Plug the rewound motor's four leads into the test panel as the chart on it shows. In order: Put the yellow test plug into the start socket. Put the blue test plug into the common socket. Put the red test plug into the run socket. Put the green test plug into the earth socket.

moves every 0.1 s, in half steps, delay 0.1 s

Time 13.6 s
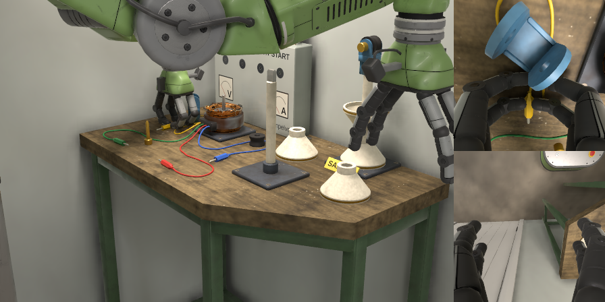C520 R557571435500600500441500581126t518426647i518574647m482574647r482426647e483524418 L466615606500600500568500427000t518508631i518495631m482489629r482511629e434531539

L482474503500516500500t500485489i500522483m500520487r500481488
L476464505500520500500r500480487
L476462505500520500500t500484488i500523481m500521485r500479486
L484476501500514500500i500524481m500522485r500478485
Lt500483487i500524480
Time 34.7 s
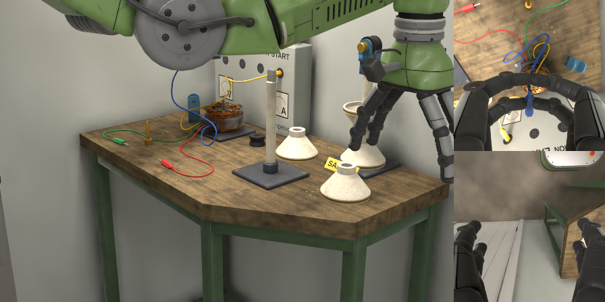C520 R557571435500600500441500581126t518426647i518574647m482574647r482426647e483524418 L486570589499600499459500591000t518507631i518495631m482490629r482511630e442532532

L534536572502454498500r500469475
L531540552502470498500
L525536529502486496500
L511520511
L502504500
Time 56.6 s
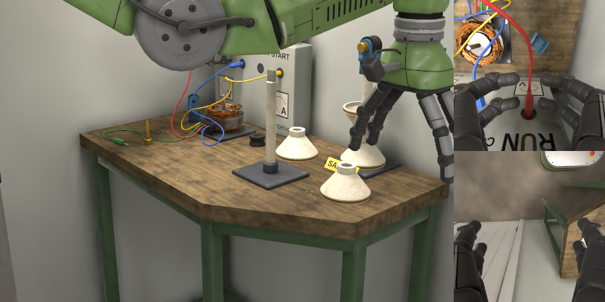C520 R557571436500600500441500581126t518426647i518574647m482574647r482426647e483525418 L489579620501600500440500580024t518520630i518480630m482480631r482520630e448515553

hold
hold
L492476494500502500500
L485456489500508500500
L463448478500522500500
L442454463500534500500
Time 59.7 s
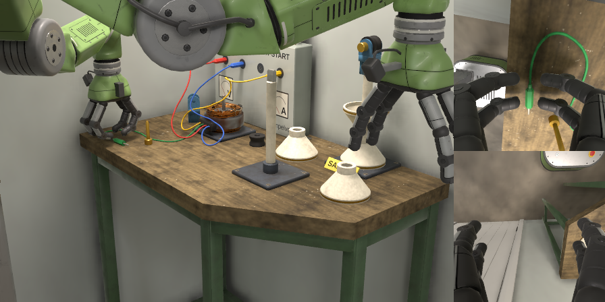C520 R557571435500600500441500581126t518426647i518574647m482574647r482426647e484525418 L432613579500600500570500571024t518520630i518480630m482480631r482520630e415546503

L498516498
hold
hold
hold
Lr500501501
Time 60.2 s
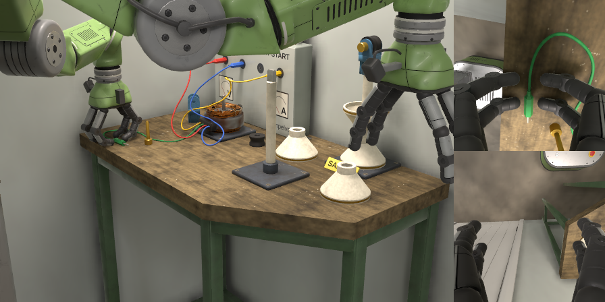C520 R557571435500600500441500581126t518426647i518574647m482574647r482426647e484525418 L432616579500600500570500571024t518520630i518480630m482481630r482519630e415546503

Lt500498501i500502501m500502501r500498501
Lt500495500i500504500m500504500r500496500
Li500505500r500495500
L498504498t500496500i500505500m500505500r500495500
Lt500497500i500505500m500504500r500495500
Lt500497500i500504500m500504500r500496500
Lt500497500i500505500m500504500r500496500
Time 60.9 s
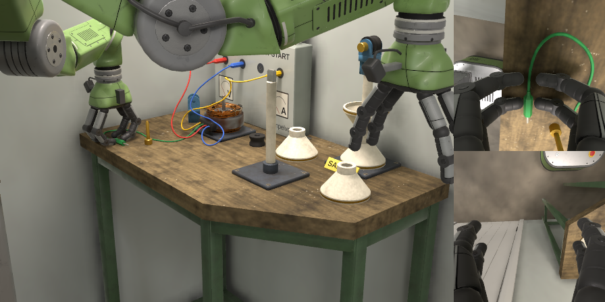C520 R557571435500600500441500581126t518426647i518574647m482574647r482426647e484525418 L432616579500600501570499571013t518515630i518486630m482486630r482514630e415546504

Lt500497500i500504500m500499500r500500501
Lt500497501i500504501m500499501
Lt500496500i500504500
Lt500496500i500505500
Lt500496500i500505500r500501500
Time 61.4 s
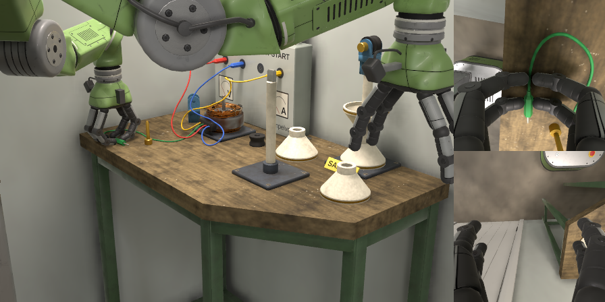C520 R557571435500600500441500581126t518426647i518574647m482574647r482426647e484525418 L432616579500600501570499571001t518509630i518492630m482486630r482512630e415546504

Lt500496500i500505500
Lt500496500i500505500
Lt500500499i500501499m500501500r500499500
Lt500492494i500514491m500514493r500486493
Lt500484487i500525480m500525483r500475483
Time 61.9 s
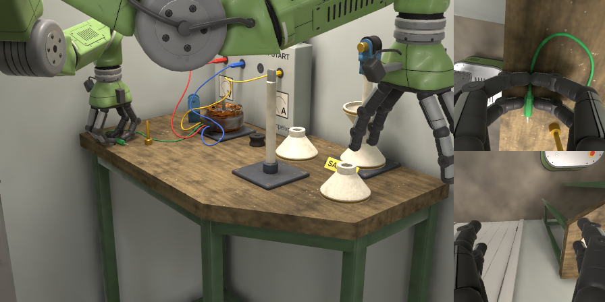C520 R557571435500600500441500581126t518426647i518574647m482574647r482426647e484525418 L432615579500600501570499571000t518508631i518494631m482486631r482513630e415546503

Lt500479482i500530472m500530475r500470475
Lt500481485i500527476m500526480r500474480
L498500496i500527477m500525482r500475482
L498496496i500527476m500526481r500474481
L498484498t500481484i500528475r500474480
L498472500t500480484i500529474m500527479r500473479
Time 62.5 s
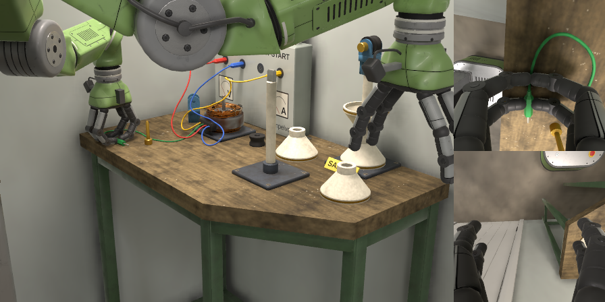C520 R557571436500600500441500581126t518426647i518574647m482574647r482426647e484525418 L432615578500600500570500571000t518507630i518495630m482489629r482510629e415546503

L498466500
L498464498t500480483i500530473m500528478r500472478
L500476498t500479482i500530472m500529477r500471477
Li500531471r500471476
hold
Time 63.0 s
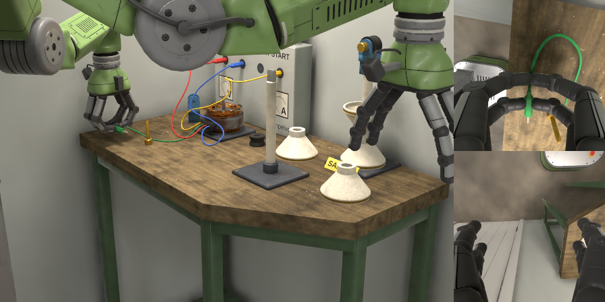C520 R557571435500600500441500581126t518426647i518574647m482574647r482426647e484525418 L432608578500600501570499571000t518507630i518495630m482489629r482510629e414545503

hold
L498498500
hold
L498486498
L500466498500498500500
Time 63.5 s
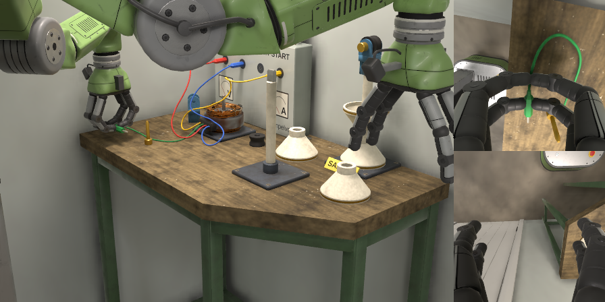C520 R557571436500600500441500581126t518426647i518574647m482574647r482426647e484525418 L432607579500600500570500571000t518507630i518495630m482489629r482510629e415545503

L506442500500496500500
L512420501500492500500
L528416499498482500500
L548422503498468500500
L564438505498458500500
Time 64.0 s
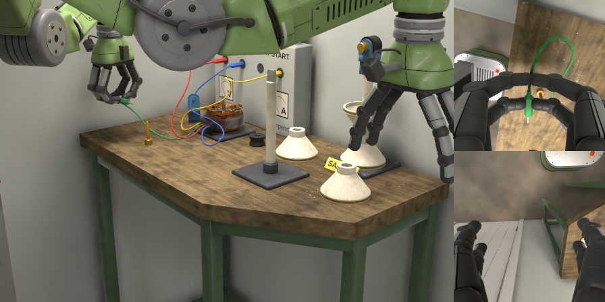C520 R557571435500600500441500581126t518426647i518574647m482574647r482426647e484525418 L438587579500600500559500581000t518507630i518495631m482489629r482510629e416541507

L576456508500452500500
L582468508500448500500
L584474504498446498500
L586474504500446498500
L586478506500446498500
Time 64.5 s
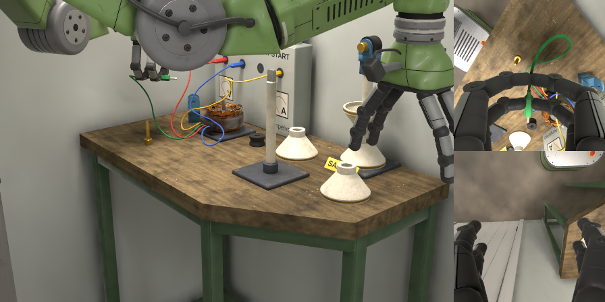C520 R557571436500600500441500581126t518426647i518574647m482574647r482426647e484525418 L461578581499600500514500599000t518507630i518495631m482489629r482510629e425538517

L588480507500446498500
L588482507500446498500
L590482509500446498500
L592486511500446498500
L589494515500448498500
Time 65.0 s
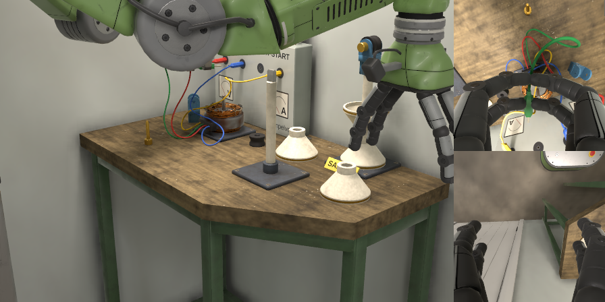C520 R557571435500600500441500581126t518426647i518574647m482574647r482426647e483525418 L486574583499600499464500593000t518507630i518495631m482489629r482510629e439535527

L589504517502452498500
L575516518502464498500
L549526517500480498500
L523524511500492498500
L506512504
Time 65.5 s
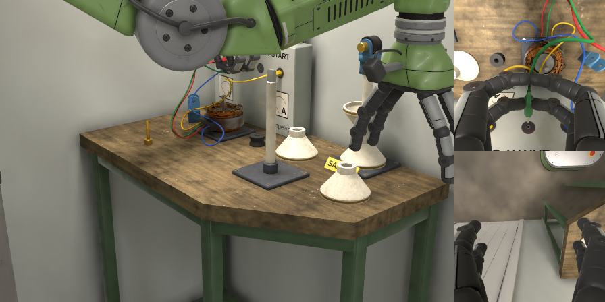C520 R557571435500600500441500581126t518426647i518574647m482574647r482426647e483525418 L503578588499600499440500580000t518507630i518495631m482489629r482510629e450530533

hold
hold
hold
hold
hold
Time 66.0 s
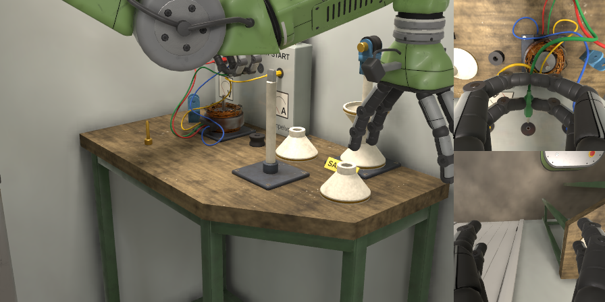C520 R557571435500600500441500581126t518426647i518574647m482574647r482426647e483525418 L503579588500600500440500580000t518507630i518495631m482489629r482510629e450530533

L498500500
hold
hold
L498498500
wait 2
L502498504
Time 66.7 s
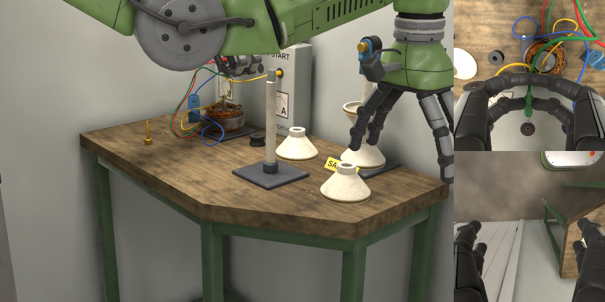C520 R557571435500600500441500581126t518426647i518574647m482574647r482426647e483525418 L503579588500600500440500580000t518507630i518495631m482489629r482510629e450530534

L508498506502500498500
L510498509
L510498507
L510498507
L510498507
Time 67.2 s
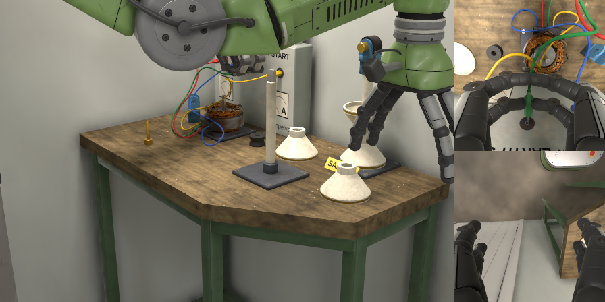C520 R557571435500600500441500581126t518426647i518574647m482574647r482426647e483525418 L506579591500600500440500580000t518507630i518495631m482489629r482510629e452528535

L510498509
L512498509
L513496513
L513498513
L513498513
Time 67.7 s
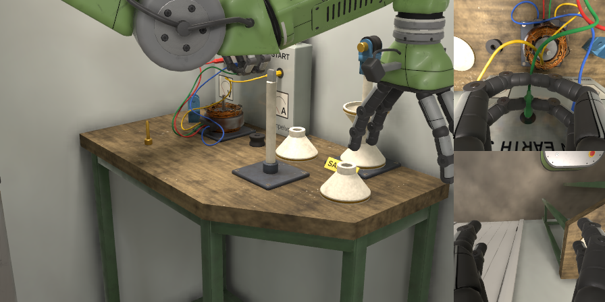C520 R557571435500600500441500581126t518426647i518574647m482574647r482426647e483525418 L509580592500600500440500580000t518507630i518495631m482489629r482510629e455525538

L515496513
L511498511
L508498508
L502498504
L496498500
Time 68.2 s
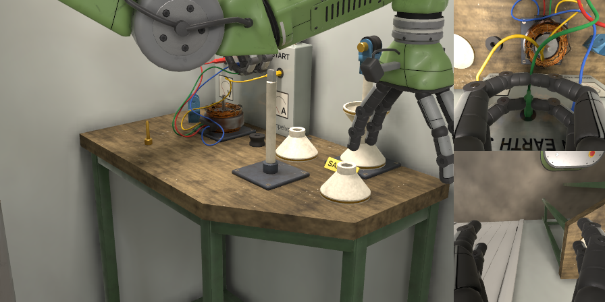C520 R556571435500600500441500581126t518426647i518574647m482574647r482426647e484525418 L510579593501600501440500580000t518507630i518495631m482489629r482510629e456524538

L496498498
L496498498
hold
hold
hold
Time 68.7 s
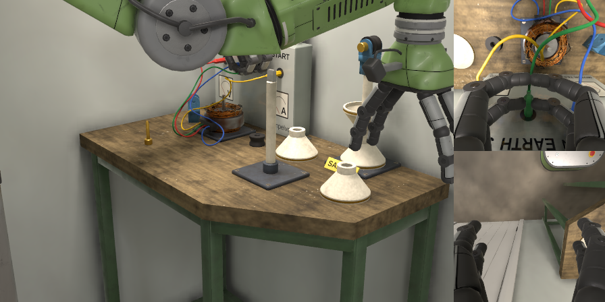C520 R557571435500600500441500581126t518426647i518574647m482574647r482426647e483525418 L510579593501600500440500580000t518507630i518495631m482489629r482510629e455525538

hold
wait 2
L494498498
hold
hold
Li500530472r500471477
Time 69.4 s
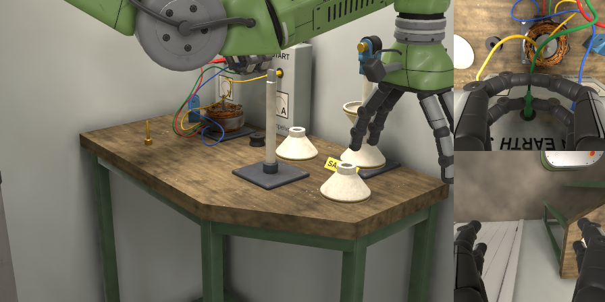C520 R557571435500600500441500581126t518426647i518574647m482574647r482426647e483525418 L510579593501600500440500580000t518507630i518495631m482489629r482510629e455525538

Lt501486488i500522481m500522484r500479484
L496498498t501501496i500503494m500506496r500495496
Lt500512500i500487500m500493501r500508501
Lt500513500i500484500m500491501r500511501
Lt500513502i500483502m500489502r500512502
Lt500505501i500492501m500494501r500507501
Lm500498501r500502501
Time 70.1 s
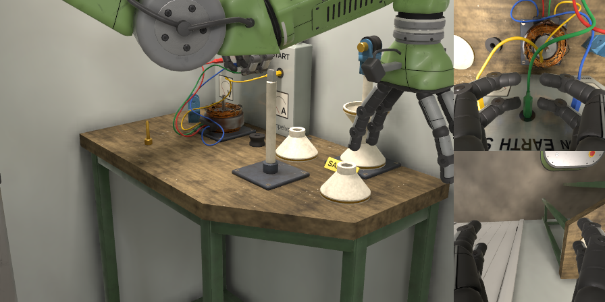C520 R557571435500600500441500581126t518426647i518574647m482574647r482426647e483525418 L509579593501600500440500580025t518521630i518480630m482480630r482520630e455525538

Lt500499500i500501500r500499500
Lt500499500m500501500
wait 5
L500498498
hold
hold
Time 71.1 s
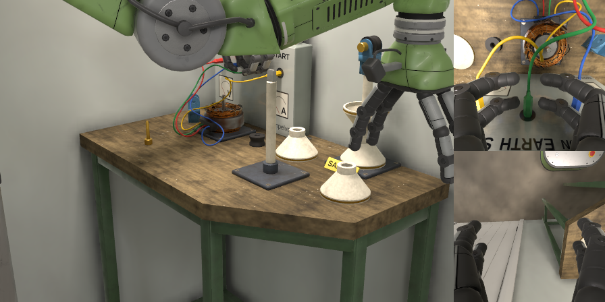C520 R557571435500600500441500581126t518426647i518574647m482574647r482426647e483525418 L510579593501600500440500580024t518520631i518480630m482480631r482520630e455525538

hold
L496474498
L492452496
L481446485
L463454472
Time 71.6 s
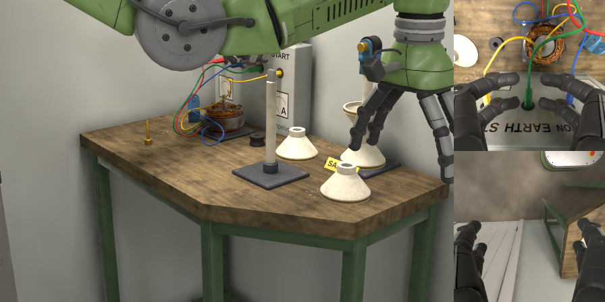C520 R557571436500600500441500581126t518426647i518574647m482574647r482426647e483525418 L509573592501600501440500580024t518520631i518480630m482480631r482520630e455524538

L444464457498500502500
L429476444
L421486438
L423492440
L436494451
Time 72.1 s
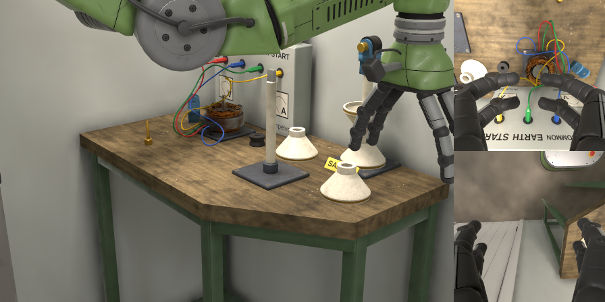C520 R557571435500600500441500581126t518426647i518574647m482574647r482426647e483525418 L490565578501600501440500580024t518520631i518480630m482480631r482520630e441531525

L454498464
L475500481
Re502502500 Le494486494
hold
hold
